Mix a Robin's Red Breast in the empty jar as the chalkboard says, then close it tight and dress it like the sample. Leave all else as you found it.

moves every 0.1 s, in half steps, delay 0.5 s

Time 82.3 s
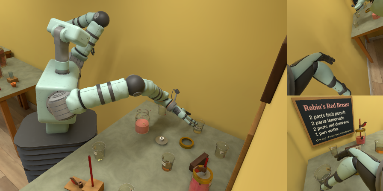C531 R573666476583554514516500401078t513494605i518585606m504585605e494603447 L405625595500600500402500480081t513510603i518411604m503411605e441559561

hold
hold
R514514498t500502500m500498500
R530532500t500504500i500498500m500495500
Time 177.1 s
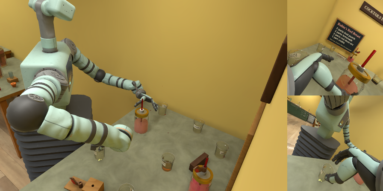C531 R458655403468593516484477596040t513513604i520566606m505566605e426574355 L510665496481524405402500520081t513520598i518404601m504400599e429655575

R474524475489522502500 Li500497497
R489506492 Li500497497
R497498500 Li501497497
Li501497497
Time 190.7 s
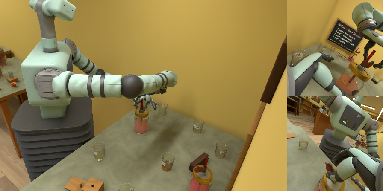C531 R502645470482594472404490528037t513515604i520564605m505564605e491590422 L508665500481524405402500520081t513520598i518403601m504400599e427655577

R425466486i500505499 Li500497497
R430482487 L498496499i500497497
R444490491m500501500 Li500497497
R468496496 Li500497497
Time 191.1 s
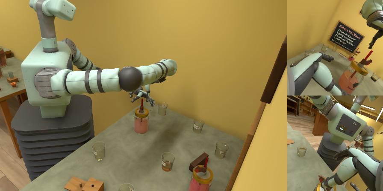C531 R498629470483594472404491528079t513494604i520585605m505586606e489582418 L504665509481524405402500520081t513520598i517403601m504400599e421655583

R488498499 Li501497497
Li501497497
L498498499i501497497
Li500497497
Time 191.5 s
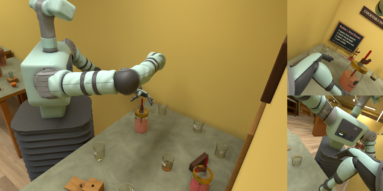C531 R484625467483594472404491527081t513489603i520589604m505589605e488581409 L504665510481523405402500520081t513520598i517403601m504400599e421655583

Li500497497
Li500497497
Li500497497
Li500497497
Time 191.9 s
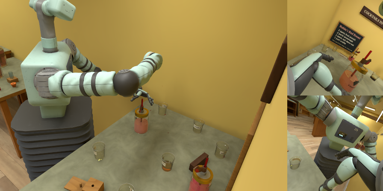C531 R483625467482594472404490528081t513489603i520589604m505590606e488581408 L504665510481523405402500520081t513520598i518403601m504400599e421655583

Li500497497
Li500497497
Li500497497
Li500497497
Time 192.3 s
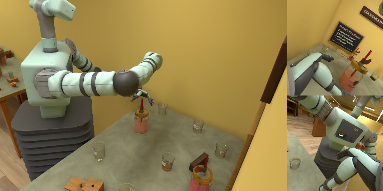C531 R482625467482594472404490528081t513489603i520589604m505590606e488582408 L504665510481523405402500520081t513520598i518403601m504400599e421655583

Li500497497
Li500497497
Li501497497
Li501497497
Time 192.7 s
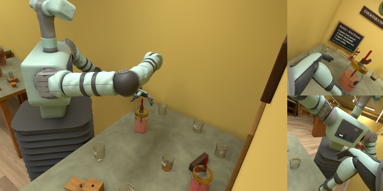C531 R482625467482594472404490528081t513489603i520589604m505590606e488582408 L504665510481523405402500520081t513520598i517403601m504400599e421655583

Li501497497
Li500497497
Li500497497
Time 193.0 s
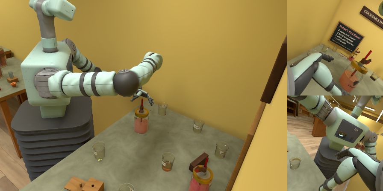C531 R482625467482594472404490528081t513489603i520589604m505590606e488582408 L504665510481523405402500520081t513520598i517403601m504400599e421655583

Li500497497
Li500497497
Li500497497
Li500497497
Li500497497
Li500497497
Li500497497
Li500497497
Li500497497
Li501497497
Li501497497
Li501497497
Li500497497
Li500497497
Li500497497
Li500497497
Li500497497
Li500497497
Li500497497
Li500497497
Li500497497
Li500497497
Li501497497
Li501497497
Li501497497
Li500497497
Li500497497
Li500497497
Li500497497
Li500497497
Li500497497
Li500497497
Li500497497
Li500497497
Li500497497
Li500497497
Li501497497
Li501497497
Li501497497
Li500497497
Li500497497
Li500497497
Li500497497
Li500497497
Li500497497
Li500497497
Li500497497
Li500497497
Li500498497
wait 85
done
